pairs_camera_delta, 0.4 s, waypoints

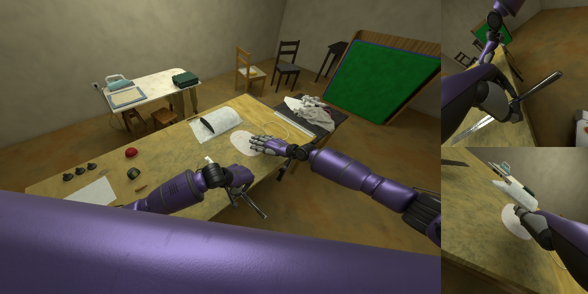R 331 87 1145, -9 53 84, -54 -74 41, 50, tips 98 182 130, 46 246 176, 8 268 179, -31 254 171, -70 215 149. L 121 262 902, 5 68 73, -78 49 -40, 4, tips 29 -58 196, 31 -98 199, 11 -78 112, -17 -74 100, -38 -72 91. Head 8 48. Camera 1712, 0 -66 -75

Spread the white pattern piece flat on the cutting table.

R: position x=+0 y=+0 z=+0 grip=+1 thumb thumb_x=+0 thumb_y=+0 thumb_z=+0 index index_x=+1 index_y=+5 index_z=-6 middle middle_x=+0 middle_y=+0 middle_z=+0 ring ring_x=+0 ring_y=+0 ring_z=+0 little little_x=+0 little_y=+0 little_z=+0 | L: position x=-3 y=-9 z=-2 rotation rx=-0.2 ry=-0.2 rz=+0.3 grip=-4 thumb thumb_x=+0 thumb_y=-5 thumb_z=-2 index index_x=+1 index_y=+5 index_z=-2 middle middle_x=+0 middle_y=+0 middle_z=+1 ring ring_x=+0 ring_y=+0 ring_z=+0 little little_x=+1 little_y=+0 little_z=+0 | head pan=-0.1 tilt=+0.0
